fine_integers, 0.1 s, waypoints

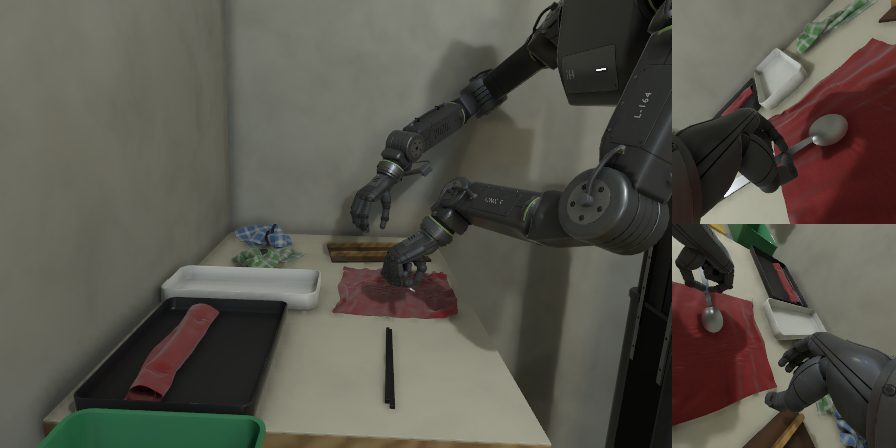R 454 -229 110, -1 -1 -100, 77 64 -1, 37, tips 13 14 105, 18 64 105, 3 64 105, -11 65 102, -23 66 92. L 403 -23 40, 3 1 -100, -100 -8 -3, 0, tips 15 -29 91, 16 -45 91, 5 -38 54, -9 -35 48, -18 -35 44. Base. Camera 483 853 373, 5 -97 -24, -100 -6 2
45360,-22938,10978,-13304,-28441,156,3732,1251,1419,10468,1766,6396,10526,344,6426,10502,-1060,6472,10237,-2312,6615,9192,40331,-2329,3981,-22949,21112,-265,0,1513,-2916,9078,1572,-4503,9143,544,-3779,5380,-882,-3537,4781,-1815,-3484,4352,0,0,0

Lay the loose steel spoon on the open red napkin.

45354,-22922,10968,-13303,-28443,164,3734,1212,1408,10391,1763,6403,10523,339,6482,10505,-1064,6550,10234,-2306,6599,9193,38788,-7793,2898,-22737,21270,-323,98,1635,-3494,8772,1599,-4252,9058,542,-3783,5375,-807,-3417,4891,-1759,-3392,4428,8,3,1
